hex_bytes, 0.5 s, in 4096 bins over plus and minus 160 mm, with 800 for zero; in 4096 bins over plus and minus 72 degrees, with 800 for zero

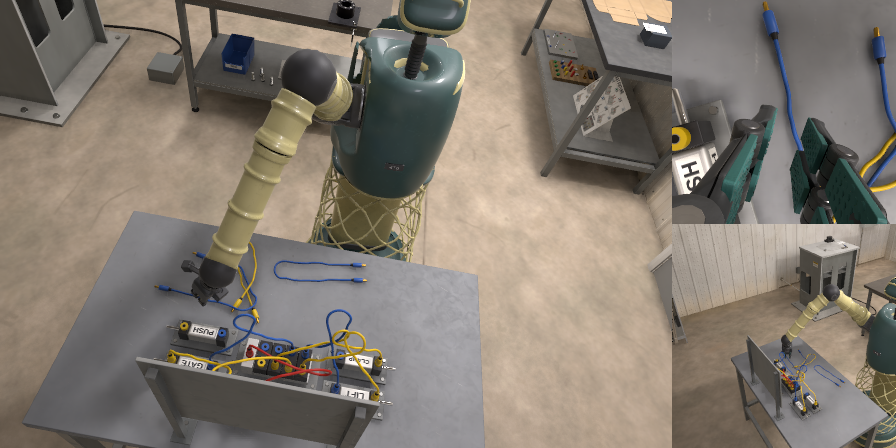R -224 1202 656, -26 94 24, 66 0 75, 24. Base. Camera 1299, 9 79 61, 99 -11 0

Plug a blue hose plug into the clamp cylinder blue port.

C44672AC8989AB55D59ED800800800
